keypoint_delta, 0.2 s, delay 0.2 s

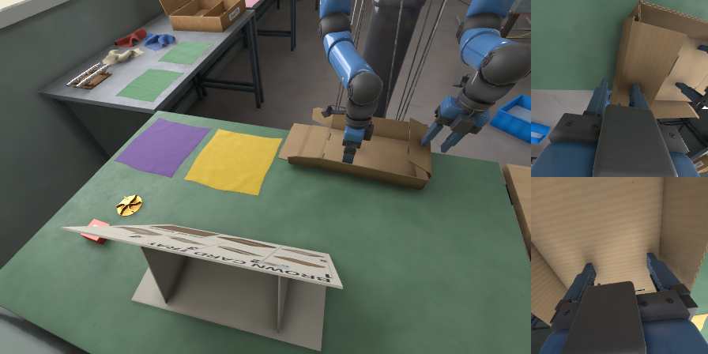R 210 564 544, 0 100 0, -36 0 -93, 94. L 417 493 497, -17 98 6, -91 -18 36, 41. Base. Camera 578, -7 76 64, 100 9 0

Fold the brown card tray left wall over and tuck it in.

R500512500502500504498500496 L506500498499498501491499505 B500500500
